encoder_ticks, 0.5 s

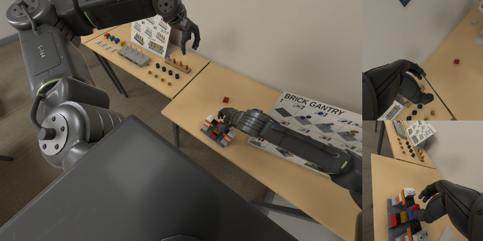R joints 72 26 -96 116 37 -60 62, 430 53 927, -1 5 -100, 76 65 3, 30, tips 12 18 104, 20 61 105, 4 61 105, -9 35 49, -19 34 45. L joints 117 74 -106 114 81 -64 32, 512 311 1133, 0 0 -100, -98 17 0, 44, tips 13 -11 105, 20 -67 105, 5 -68 105, -8 -33 55, -18 -33 50. Torso joints 771. Base. Camera 105 41 1423, 38 29 -88, 61 -79 0
2869,2345,951,3364,2470,1360,2757,30,12,18,104,20,61,105,4,61,105,-9,35,49,-19,34,45,3378,2891,841,3339,2975,1320,2417,44,13,-11,105,20,-67,105,5,-68,105,-8,-33,55,-18,-33,50,771,0,0,2048

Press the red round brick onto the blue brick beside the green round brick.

3008,2400,1017,3564,2615,1232,2826,60,13,3,104,20,76,105,5,76,105,-9,34,54,-18,33,49,3378,2891,841,3340,2975,1320,2417,44,13,-11,105,20,-67,105,5,-68,105,-8,-34,55,-17,-33,49,771,0,0,2048
